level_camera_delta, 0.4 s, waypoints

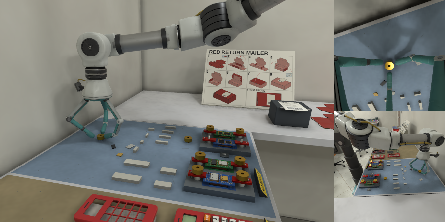R -203 307 641, 0 100 -1, 86 1 51, 34, tips 0 -24 167, 20 12 167, -20 12 167. Base. Camera 298, 0 30 95, 100 -2 0

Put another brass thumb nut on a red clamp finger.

R500510500500500500501t500501499i500500500m500500500 B500500500
